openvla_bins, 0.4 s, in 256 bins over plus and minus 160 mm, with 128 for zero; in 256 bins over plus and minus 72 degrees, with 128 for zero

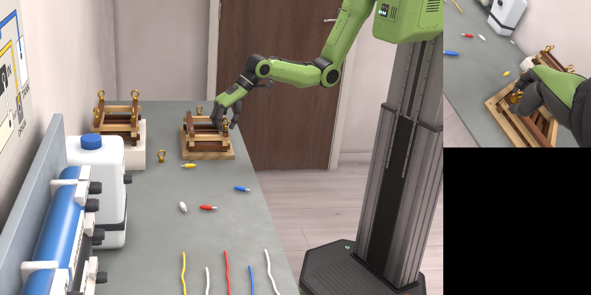R 14 -71 1719, -11 89 43, -87 12 -48, 28, tips 15 25 125, 24 69 125, 6 68 125, -10 41 65. Base. Camera 784, 5 -90 -43

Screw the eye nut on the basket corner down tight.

129 120 122 141 123 114 74 128 128 128 128 127 128 128 128 128 128 128 129 128 128 128
